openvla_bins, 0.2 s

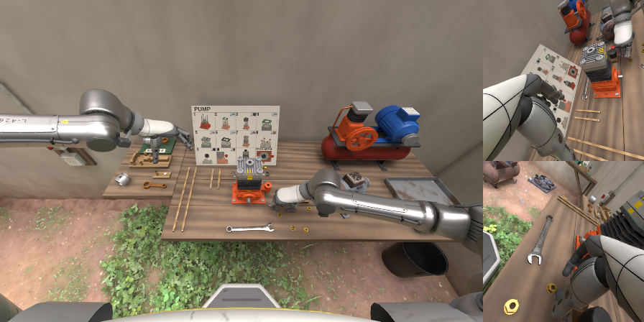R 164 204 719, 0 66 75, -98 -14 12, 14, tips 16 29 122, 18 70 123, 7 47 79, -10 43 71. L -234 -26 602, 0 66 76, -79 47 -41, 104, tips 9 10 133, 25 -111 135, 7 -113 136, -11 -113 132. Base. Head 0 49. Camera 717, 0 -66 -75

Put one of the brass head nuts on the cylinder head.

128 131 131 128 128 128 37 128 128 128 128 130 128 128 128 128 128 128 128 128 128 128 128 128 128 254 128 128 128 128 128 128 128 128 128 128 128 128 128 128 128 128 128
